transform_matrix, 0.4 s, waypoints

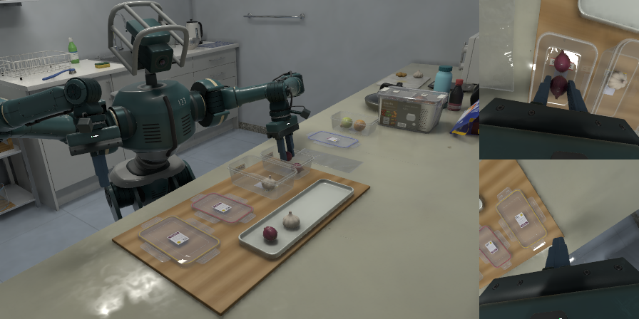R 443 -322 171, 30 -5 -95, -14 -99 0, 0. L 426 267 64, 20 4 -98, 21 -98 0, 31. Base. Camera 1276 -529 569, -74 53 -41, 59 81 -4
right matrix: 0.943 -0.141 0.302 0.443 -0.133 -0.990 -0.046 -0.322 0.305 0.003 -0.952 0.171; gripper: 0.000
left matrix: 0.958 0.205 0.200 0.426 0.201 -0.979 0.042 0.267 0.205 0.000 -0.979 0.064; gripper: 0.031
base: 0.000 0.000 0.000

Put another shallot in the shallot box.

right matrix: 0.944 -0.132 0.303 0.443 -0.125 -0.991 -0.044 -0.322 0.306 0.003 -0.952 0.171
left matrix: 0.956 0.208 0.207 0.426 0.204 -0.978 0.041 0.268 0.211 0.003 -0.978 0.035; gripper: 0.028
